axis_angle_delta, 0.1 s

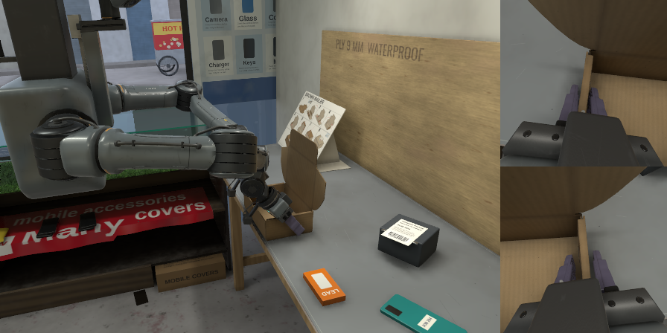R 604 -117 26, 61 -8 -79, 8 -98 17, 32. L 602 112 28, 62 12 -78, 0 -99 -15, 19. Base. Camera 207 -1049 637, 25 89 -37, 96 -28 -3

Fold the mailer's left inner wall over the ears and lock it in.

right position: 0.0 -0.2 -1.4; rotation: -0.17 -0.97 -0.16 2.1
left position: -0.2 0.2 -1.5; rotation: 0.80 -0.43 0.41 1.2; gripper: 3.2
base: 0.0 0.0 0.0
